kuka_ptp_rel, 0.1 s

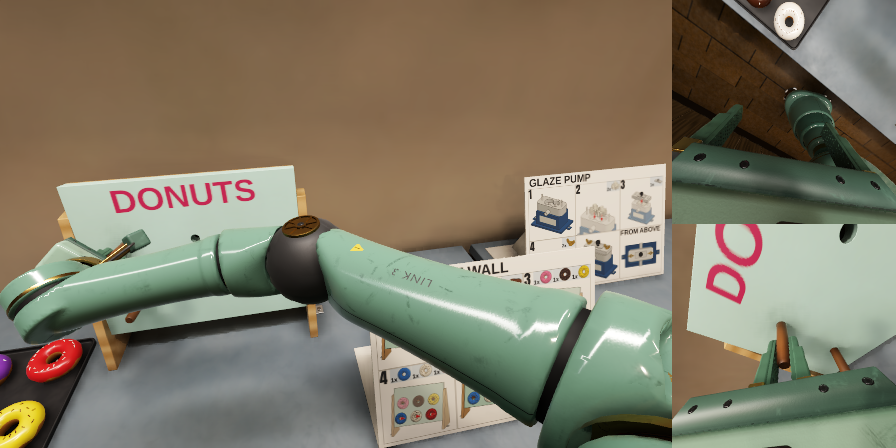R joints 85 -9 -95 56 43 -87 -12, 681 46 257, 88 -16 -44, -45 -57 -69, 15. L joints 126 74 -108 131 142 -114 94, 338 310 320, 0 0 -100, 0 -100 0, 110. Torso joints 375. Base. Head -34 36. Camera 126 -48 628, 67 -45 -59, -56 -83 0

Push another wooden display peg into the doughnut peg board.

R: PTP_REL {A1 -0.01, A2 -0.12, A3 -0.11, A4 -0.76, A5 -0.20, A6 0.81, A7 -0.44}
R: GRIP(0.0)
